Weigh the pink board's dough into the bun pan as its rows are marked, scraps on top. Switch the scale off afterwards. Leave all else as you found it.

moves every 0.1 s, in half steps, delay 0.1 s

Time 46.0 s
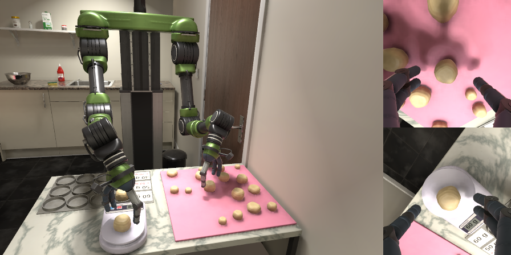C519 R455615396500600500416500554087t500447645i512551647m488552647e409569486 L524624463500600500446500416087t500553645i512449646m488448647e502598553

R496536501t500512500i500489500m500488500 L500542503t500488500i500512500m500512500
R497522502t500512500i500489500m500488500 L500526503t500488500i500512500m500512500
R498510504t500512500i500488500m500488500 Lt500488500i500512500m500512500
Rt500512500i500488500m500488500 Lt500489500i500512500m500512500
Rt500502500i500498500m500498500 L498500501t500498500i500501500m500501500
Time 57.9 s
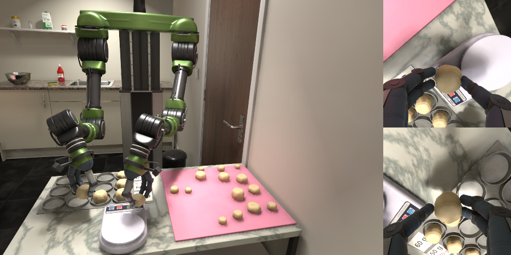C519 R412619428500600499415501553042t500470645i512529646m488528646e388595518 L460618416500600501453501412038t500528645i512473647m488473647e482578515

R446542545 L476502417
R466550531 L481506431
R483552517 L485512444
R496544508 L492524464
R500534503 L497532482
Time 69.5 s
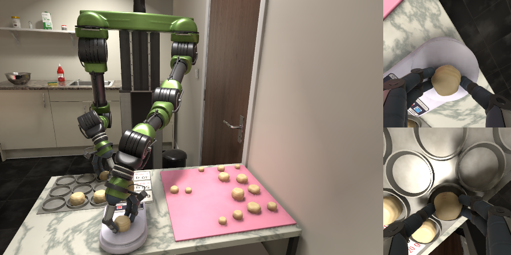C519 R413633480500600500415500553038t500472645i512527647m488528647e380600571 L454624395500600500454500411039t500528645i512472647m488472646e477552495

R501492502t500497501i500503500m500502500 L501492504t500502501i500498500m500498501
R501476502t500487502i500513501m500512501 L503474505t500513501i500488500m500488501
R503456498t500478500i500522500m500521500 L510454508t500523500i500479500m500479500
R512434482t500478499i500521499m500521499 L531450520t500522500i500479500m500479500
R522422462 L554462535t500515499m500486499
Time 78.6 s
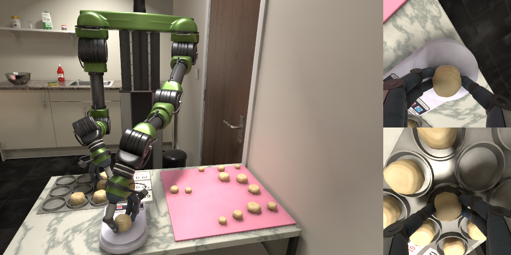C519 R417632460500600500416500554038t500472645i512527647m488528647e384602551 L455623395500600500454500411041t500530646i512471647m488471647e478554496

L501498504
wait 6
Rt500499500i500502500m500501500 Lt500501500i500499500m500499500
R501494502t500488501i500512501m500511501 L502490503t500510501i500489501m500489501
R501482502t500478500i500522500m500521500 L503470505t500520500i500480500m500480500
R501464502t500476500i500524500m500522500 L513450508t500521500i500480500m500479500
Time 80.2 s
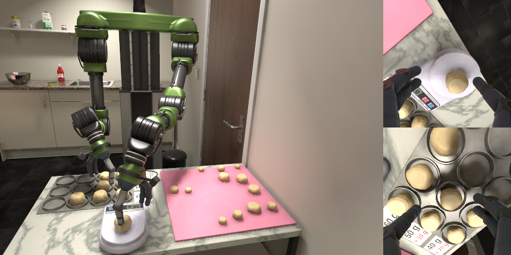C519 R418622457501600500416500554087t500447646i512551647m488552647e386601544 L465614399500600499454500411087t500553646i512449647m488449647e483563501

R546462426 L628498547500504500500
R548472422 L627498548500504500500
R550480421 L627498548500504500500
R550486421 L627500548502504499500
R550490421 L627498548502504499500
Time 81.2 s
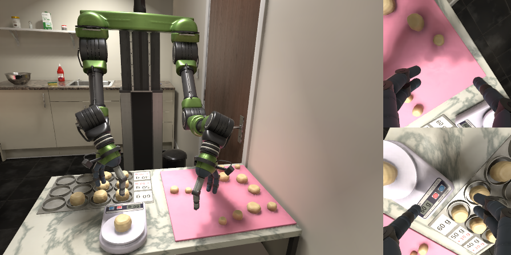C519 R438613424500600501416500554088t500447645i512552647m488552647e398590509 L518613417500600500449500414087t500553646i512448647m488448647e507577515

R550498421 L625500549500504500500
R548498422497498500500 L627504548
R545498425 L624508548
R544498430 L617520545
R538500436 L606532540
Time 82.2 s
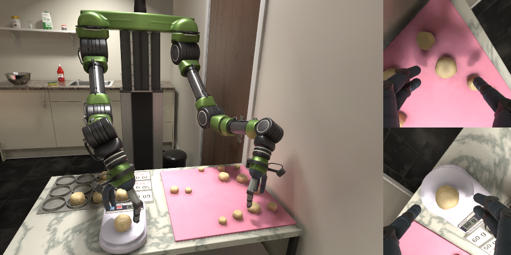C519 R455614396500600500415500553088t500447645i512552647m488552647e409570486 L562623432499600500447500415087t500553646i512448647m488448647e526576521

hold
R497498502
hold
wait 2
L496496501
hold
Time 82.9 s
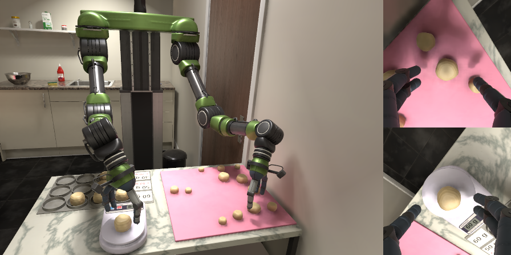C519 R455614396500600500415500553088t500447645i512552647m488552647e409569486 L562624433500600500447500415087t500553646i512448647m488448647e526576521

hold
hold
R496518501t500504500i500496500m500497500 L498522501t500497499i500504500m500504500
R493536500t500512500i500488500m500489500 L500544500t500489499i500512500m500512500
R494544502t500512500 L500554500502502499500t500489500i500512500m500512500
R496538501t500512500i500488500m500489500 L500544500t500488500i500512500m500512500
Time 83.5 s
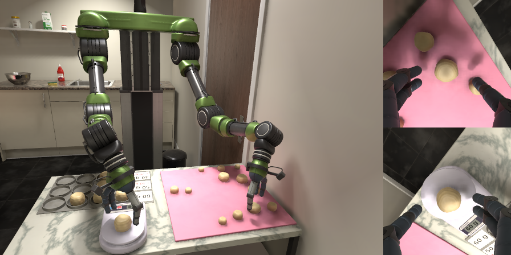C519 R455617396500600500415500553081t500451646i512548647m488549647e409570486 L562627432500600500447500415080t500550645i512452647m488452647e526576521

R498524501t500512500i500488500m500489500 L498526501t500488500i500512500m500512500
Rt500512500i500488500m500488500 L497512502t500488500i500512500m500512500
Rt500512500i500488500m500488500 Lt500488500i500512500m500512500
Rt500505500i500495500m500494500 Lt500498500i500501500m500501500
Rt500504500i500495500m500494500 Lt500498500i500501500m500502500
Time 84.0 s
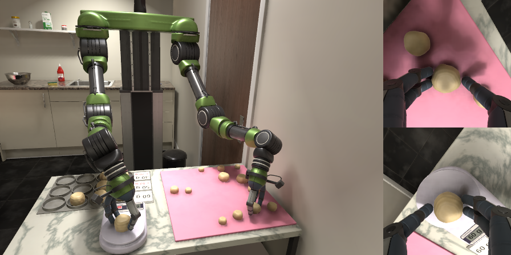C519 R454622395500600500415500553045t500469646i512530647m488532647e409570486 L562633432500600501446501416044t500531646i512470647m488470647e526576521

Ri500498499m500498499 Li500501500
Rm500498499 Lt500497500i500503500m500503500
Rt500503499i500498499m500498499
Ri500498500
hold
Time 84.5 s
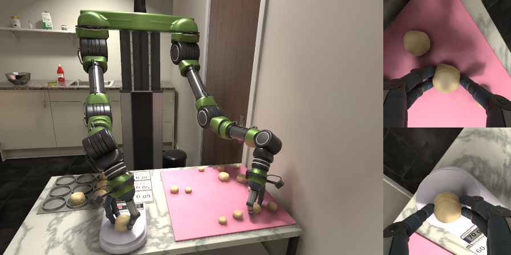C519 R454622395500600500415500553039t500472646i512528646m488529647e409570486 L562633432500600501446501416041t500529646i512472647m488471647e526576521

R495494503 L498490501t500498500i500502500
R492482506 L498468501
R481472511 L486444498m500502500
R457472523 L458426488500498500500t500498499m500503499
R432478535 L422426476i500502499
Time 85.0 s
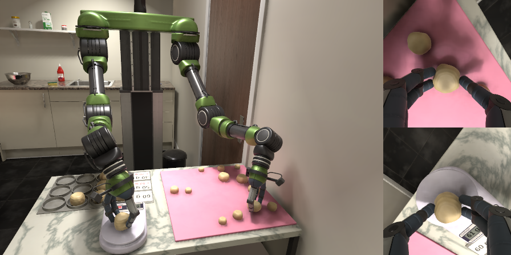C519 R454620396500600500415500553039t500472645i512528647m488529646e408571487 L562629432500600500446500416039t500529646i512473647m488472647e526576521

R412488545 L393440465500498500500
R404492548 L376460460500496500500m500502500
R402498549 L367478457i500501500
R402498549 L366488455500496500500
R404498551 L366494455498496501500
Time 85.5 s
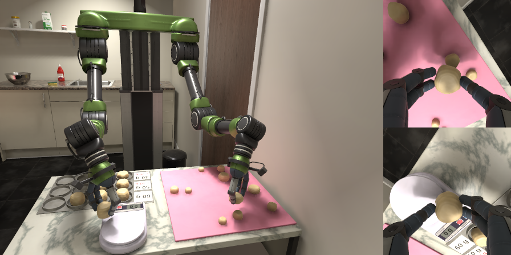C519 R437618404501600499415501553039t500472645i512528647m488529646e400581496 L541618425500600501448501415038t500528645i512474646m488473647e516578518

R404498551 L367498457498496501500
R404498551 L367498457498496501500
R402498549 L366498455500496500500
R402498549 L366498455500496500500
R402500549 L366498455500496500500
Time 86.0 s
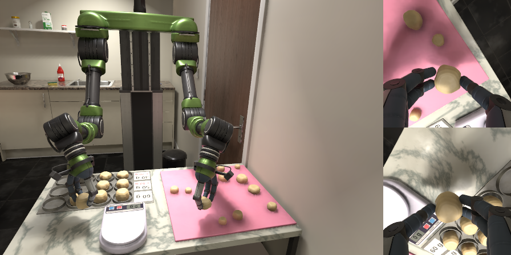C519 R417618415501600499415501553039t500472645i512528647m488529646e390589506 L513618415500600500450500413038t500528645i512473647m488473647e504577514

R404500551 L366498455498496501500
R404502551 L366496455498496501500
R405506549 L367496457498496501500
R408514547501502502500 L367498457
R415528545 L367498457
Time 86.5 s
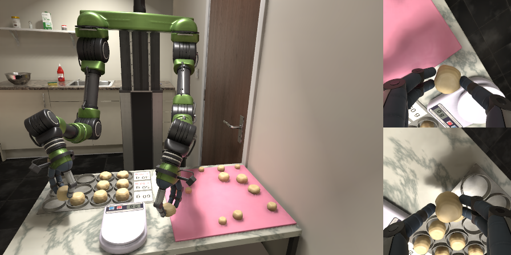C519 R396618425501600499415501553039t500472645i512528647m488529646e383594515 L484618406500600501453501412038t500528645i512473647m488473647e492571507

R425542540 L370500457498498501500
R449554528 L382506461
R473558517 L402514468
R491548509 L437526480
R499536506 L471532493
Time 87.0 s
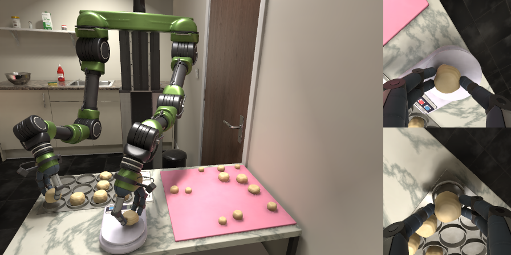C519 R382627432500600500416500554039t500472645i512528647m488529646e380597524 L458619397500600501454501411038t500528645i512473647m488473647e480558498

R502518503 L493524500
hold
L501500504
hold
hold
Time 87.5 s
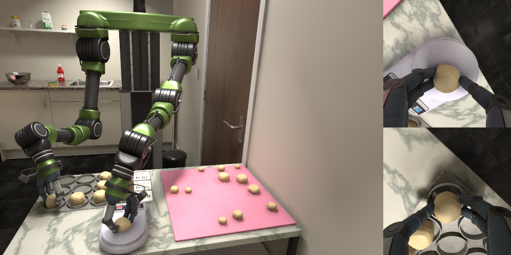C519 R382632432500600500416500554039t500472645i512528647m488529646e380597525 L454624395499600500454500411038t500528645i512473647m488473647e477553495

hold
hold
L503498505
R504498502 L505498507
hold
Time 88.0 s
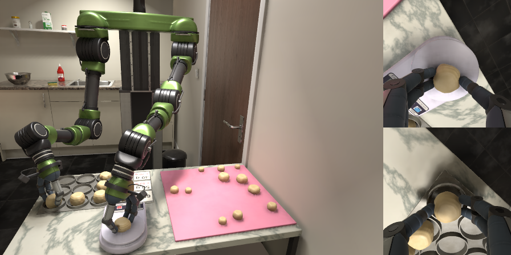C519 R382632432500600500416500554039t500472645i512528647m488529646e380597525 L454624395499600500454500411038t500528645i512473647m488473647e477553495

R504496502 L505498507
hold
hold
hold
L501496504
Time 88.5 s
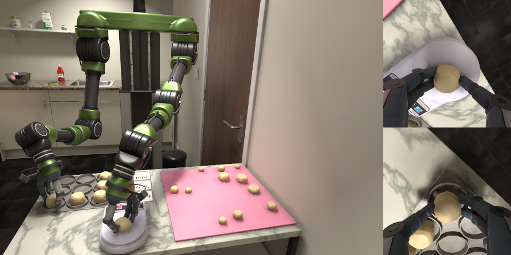C519 R383632432500600500416500554039t500472645i512528647m488529646e380597525 L454624396499600500454500411038t500528645i512473647m488473647e478554496

R501494502t500496500i500503500m500503500 L501492504t500504501i500496501m500496501
R501480502t500485501i500515501m500514501 L503472505t500515501i500484501m500485501
R504464502t500477500i500522500m500522500 L508454511t500523500i500476500m500477500
R510444498t500479500i500521500m500520500 L523448526t500521499i500478499m500479499
R521432492i500513499 L540458543t500513499
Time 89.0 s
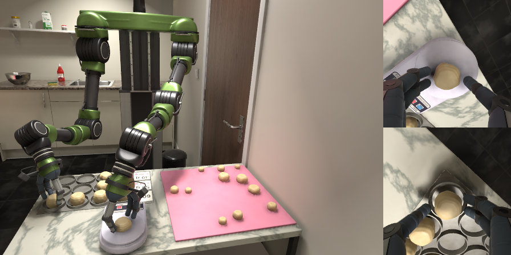C519 R383630432500600500416500554062t500460646i512539648m488540647e380597524 L455620396499600500454500411062t500540646i512461648m488461648e478556497

R540432484 L558474562500502500500i500494499
R557440477 L572484574
R571452469 L584492588502504499500
R578464465 L592496597
R581474463 L596498602502504499500
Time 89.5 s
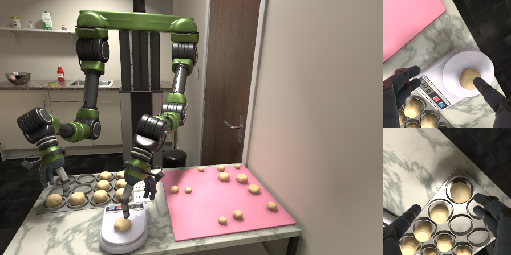C519 R391617428500600500416500554088t500447646i512552647m488552647e382595517 L466615408500600500453499412088t500553645i512448646m488448647e484573509

R583480461 L597498603
R586486462 L598498605500504500500
R586488462 L598500605
R586492462 L600500604502504499500
R585496460 L598500602502504499500
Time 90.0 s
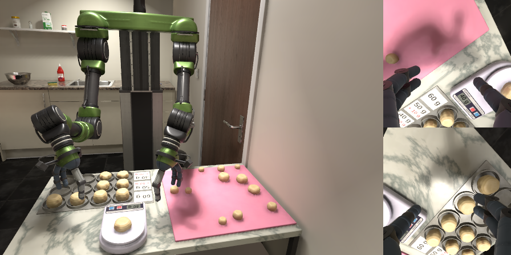C519 R408613419500600500416499554088t500447646i512552647m488552647e387591508 L487614429500600499451499413088t500553645i512448646m488448647e493587526

R585498460 L598500602
R585498460 L597500603503504500500
R586498462 L597500603
R585498460 L597498603502504499500
R585498460 L597498603500504500500
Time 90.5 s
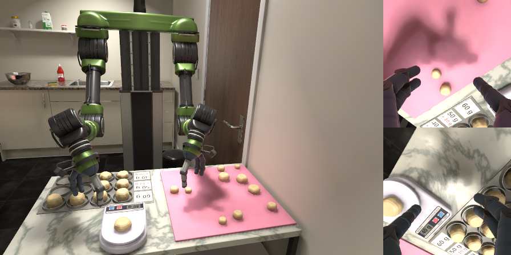C519 R426613410500600501416499554088t500447646i512552647m488552647e395585500 L508615450500600500449500414088t500553645i512448646m488448647e500595542

R585496460 L597498603500504500500
R583496461 L597502603
R581498463 L594506603502502499500
R576500466499498498500 L592516599
R567502470 L583526591
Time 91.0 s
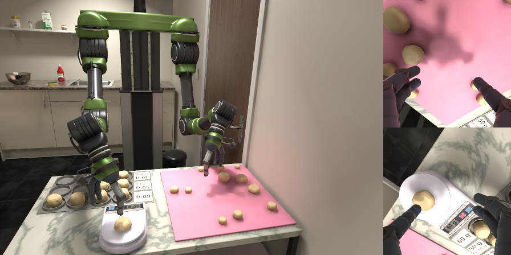C519 R444613401500600501416499554088t500447646i512552647m488552647e404576491 L529615471500600499447499415088t500553645i512448646m488448647e503598555

R552504476 L563538568
R539508482 L539546546
R522506489 L519536523
hold
hold
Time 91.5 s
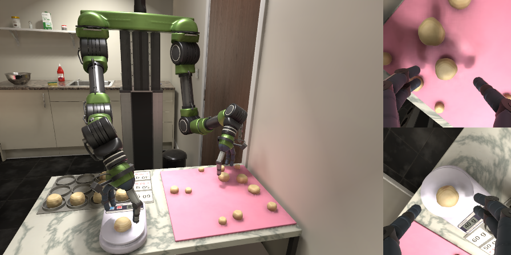C519 R455614396500600500415500553088t500447646i512552647m488552647e409569486 L541623484500600500446500416088t500553645i512448646m488448647e502600563

hold
hold
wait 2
R497498502 L496498498
R495498503
hold
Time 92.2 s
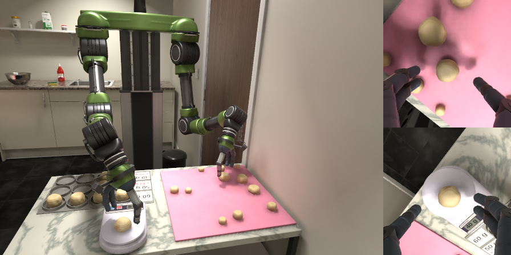C519 R455614396500600500415500553088t500447646i512552647m488552647e409569486 L541623484500600500447500416088t500553645i512448646m488448647e502600563

hold
hold
R496522501t500503500i500497500m500497500 L498522501t500496500i500504500m500503500
R494544502t500511500i500489500m500489500 L498544501t500488500i500512500m500512500
R494554502t500511500i500489500m500489500 L498554501t500487500i500513500m500512500
R497546502t500511500i500488500m500489500 L498546501t500488500i500512500m500512500
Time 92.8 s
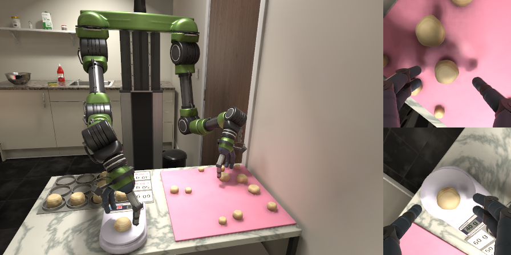C519 R454617396500600500415500553082t500450646i512549647m488549647e409570486 L541626484500600500447500416081t500549645i512451646m488451647e502600563

R498528501t500512500i500488500m500488500 L500528503t500488500i500512500m500512500
Rt500512500i500488500m500488500 Lt500488500i500512500m500512500
R498502501t500512500i500488500m500488500 Lt500489500i500512500m500512500
Rt500502500i500498500m500498500 Lt500498500i500501500m500501500
Rt500502499i500498499m500498499 Lt500498500i500501500m500501500
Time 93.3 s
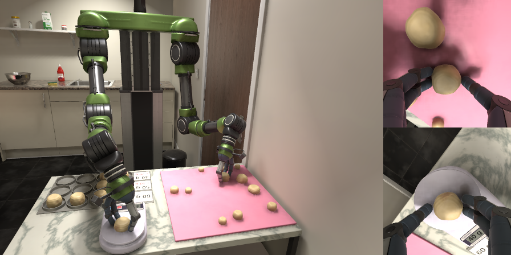C519 R454624396500600500415500553046t500468646i512531647m488531647e409570486 L541633484500600500447500415044t500531645i512470647m488469647e500600565

Rt500503499i500498499m500498499 Lt500498500i500501500m500501500
Li500503500
Ri500498500
Rm500498500
Rt500501500
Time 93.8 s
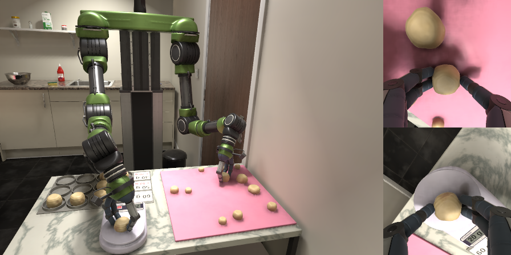C519 R454624396500600500415500553041t500471645i512529646m488530646e409570486 L541633484500600500447500415041t500529646i512471647m488471647e500601565

R496492505 L498488501m500502500
R494480509 L498466501
R485472520 L488442489
R470472538 L467426467t500498500i500502500
R454482557 L444428444
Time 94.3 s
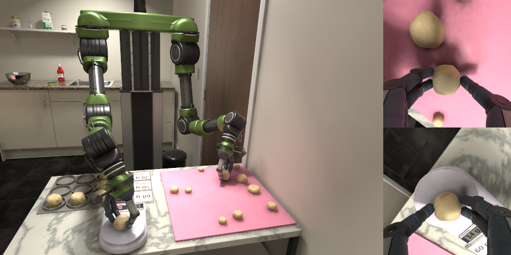C519 R454622397500600500415500553041t500471645i512528646m488529646e408571487 L541628483500600500447500415041t500529646i512471647m488472647e501600564

R443490569 L423444425500498500500
R437494578 L410464414t500497499i500502499
R435496585 L406480407500496500500
R432498587 L405490406
R430500588 L403494404498496501500i500502500
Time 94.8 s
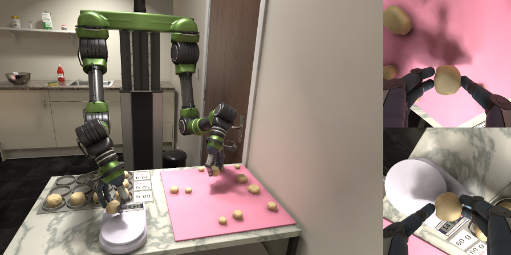C519 R443619410500600500415501553040t500471645i512528646m488529646e401584500 L526618468501600501448501415039t500528645i512471646m488472647e502598554

R431500590 L403496404
R430498588 L405498406498496501500
R433498589 L406498405
R432498587 L406498405498496501500
R433500589 L406498405
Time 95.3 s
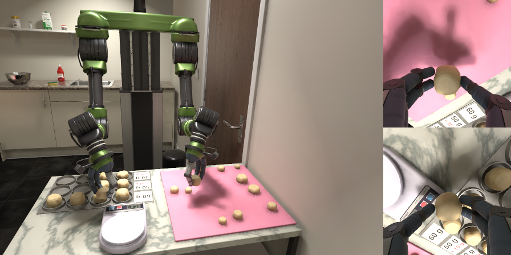C519 R429619429501600499415501553040t500471645i512528646m488529646e393594517 L506618448500600501450501413039t500528645i512472647m488472647e499595541

R432500587 L405498406498496501500
R433500589 L405498406
R432498587 L405496406497496500500
R433498589 L406496405
R433498589 L406496405497496500500
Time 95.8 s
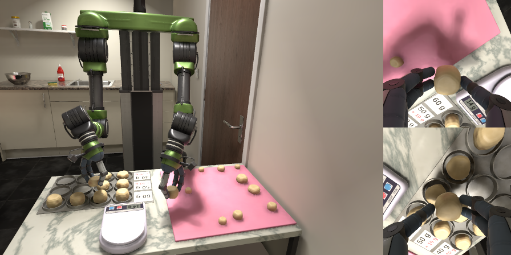C519 R414619447501600499415501553040t500471645i512528646m488529646e387600535 L486618427500600501452501412039t500528645i512472647m488472647e493587525

R433502589 L407498406
R433504589 L408498408
R433512586 L415498413498498501500
R438524582 L422498420
R449538570 L432502431
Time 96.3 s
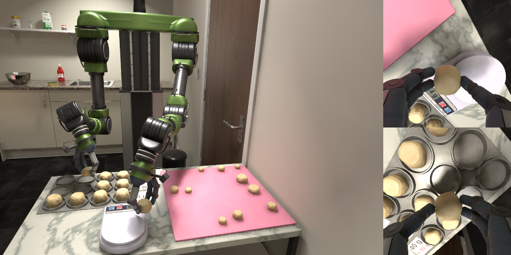C519 R400620466501600500415501553040t500471645i512528646m488529646e384602554 L466618407500600501454501411039t500528645i512472647m488472647e484572508

R466552549 L445508443
R482556527 L460518460
R494550512 L479530478
R498534504 L491530491
R501518504 L500520500
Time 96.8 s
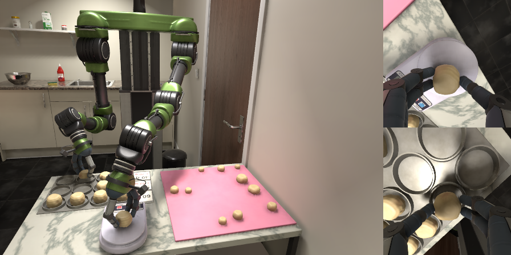C519 R393630475501600500415500553040t500471645i512528646m488529646e386600567 L454621396500600501454501411039t500528645i512472647m488472647e478555496

hold
L501500504
hold
R501500502
hold
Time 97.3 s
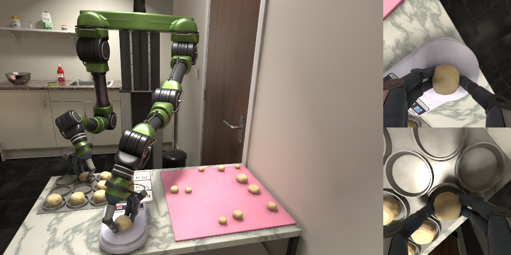C519 R393632475500600500415500553040t500471645i512528646m488529646e386600568 L454624395500600500454500411039t500528645i512472647m488472647e477553495

hold
L502498503
L503498505
hold
hold
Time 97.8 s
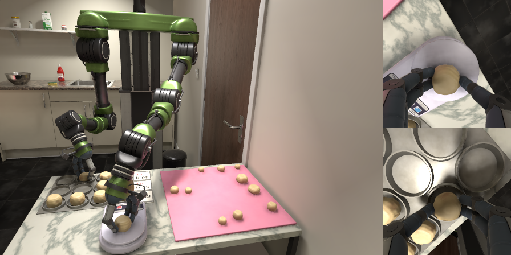C519 R393632475500600500415500553040t500471645i512528646m488529646e386600568 L454624395500600500454500411039t500528645i512472647m488472647e477553495

hold
hold
hold
hold
Rt500498500i500502500m500502500 L502496503t500502500i500499500m500499500
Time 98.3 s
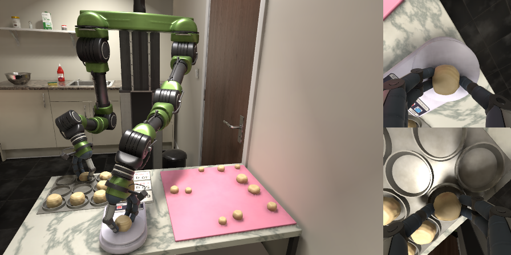C519 R393632475500600500415500553040t500471645i512528646m488529646e386600568 L454624396500600500454500411039t500528645i512472647m488472647e477554496

R501494502t500488501i500512501m500511501 L502490503t500512501i500489500m500489500
R501480502t500479501i500521501m500520501 L505472504t500522501i500480500m500479500
R503460498t500477500i500522500m500522500 L511454509t500522500i500479500m500479500
R511440488 L529452521
R523428477 L554464535m500493499
